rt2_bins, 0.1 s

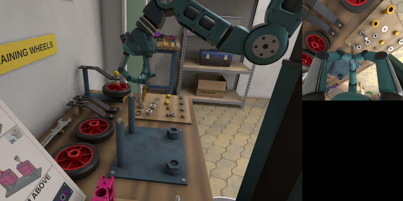R 359 -294 114, 0 0 -100, -94 34 -1, 5, tips 0 -12 136, 9 5 136, -9 5 136. Base. Camera 615 218 329, -46 -78 -43, -87 49 4

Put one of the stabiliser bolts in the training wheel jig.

0 130 143 129 129 128 142 255 128 128 128 128 128 128 128 127 128 128 128 128
